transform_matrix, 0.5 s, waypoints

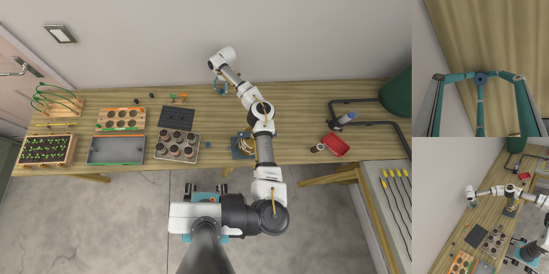R 768 -91 14, 0 0 -100, -77 64 0, 28, tips 0 -21 199, 18 10 199, -17 10 199. Base. Camera 76 -3 962, 36 1 -93, 2 -100 0
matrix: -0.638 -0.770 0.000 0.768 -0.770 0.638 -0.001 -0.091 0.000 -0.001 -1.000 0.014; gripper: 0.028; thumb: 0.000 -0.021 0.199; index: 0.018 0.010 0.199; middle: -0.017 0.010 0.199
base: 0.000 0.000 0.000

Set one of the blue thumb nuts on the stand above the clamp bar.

matrix: -0.489 -0.873 0.000 0.720 -0.873 0.489 0.001 -0.099 -0.001 0.000 -1.000 0.088; gripper: 0.013; thumb: 0.000 -0.009 0.195; index: 0.003 0.002 0.194; middle: -0.003 0.000 0.193
